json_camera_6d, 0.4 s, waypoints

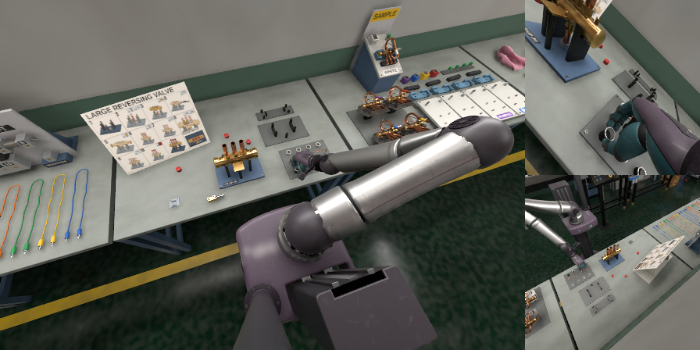R 164 -31 903, -3 43 90, -54 -77 35, 20, tips 15 28 124, 21 63 125, 4 64 125, -13 57 122, -27 59 109. Base. Camera 822, 0 -46 -89
{"arm": {"position": [0.164, -0.031, 0.903], "rotation": [-0.844, 0.476, -0.247, -0.536, -0.769, 0.348], "gripper": 0.020, "thumb": [0.015, 0.028, 0.124], "index": [0.021, 0.063, 0.125], "middle": [0.004, 0.064, 0.125], "ring": [-0.013, 0.057, 0.122], "little": [-0.027, 0.059, 0.109]}, "base": [0.000, 0.000, 0.000]}

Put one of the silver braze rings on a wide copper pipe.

{"arm": {"position": [0.126, -0.096, 0.784], "rotation": [-0.840, 0.481, -0.251, -0.541, -0.766, 0.346], "gripper": 0.005, "thumb": [0.016, 0.032, 0.123], "index": [0.021, 0.061, 0.125], "middle": [0.004, 0.062, 0.125], "ring": [-0.013, 0.057, 0.122], "little": [-0.027, 0.060, 0.109]}, "base": [0.000, 0.000, 0.000]}
